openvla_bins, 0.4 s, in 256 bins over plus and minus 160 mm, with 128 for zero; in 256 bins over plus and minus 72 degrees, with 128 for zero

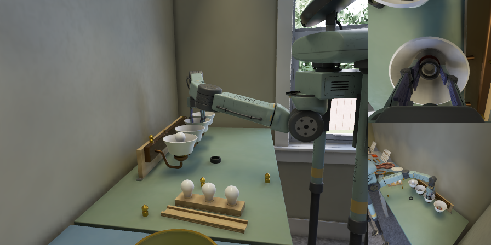R 70 9 1492, 4 98 21, -91 -5 42, 46. Base. Camera 454, -5 -98 -21

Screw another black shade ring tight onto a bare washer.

128 128 128 132 208 145 87 128 128 128
